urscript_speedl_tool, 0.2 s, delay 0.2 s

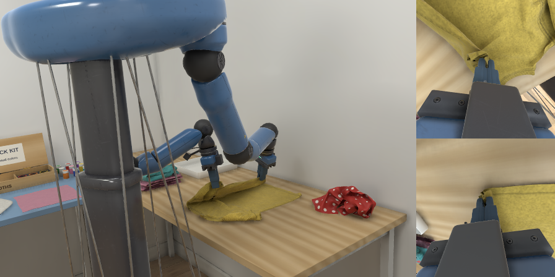R 197 524 1627, -13 95 29, 56 31 -77, 5. L -5 480 1431, 14 99 -3, -27 1 -96, 4. Base. Camera 1368, -1 20 98, 100 7 0

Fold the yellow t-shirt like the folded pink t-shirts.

speedl(in_tool([-0.001, 0.032, 0.013, 0.08, 0.03, 0.03]), a=5) # right
rq_move(237) # right
speedl(in_tool([0.060, 0.047, 0.083, -0.02, -0.23, 0.39]), a=5) # left
rq_move(255) # left
set_base([0.000, 0.000, 0.00])
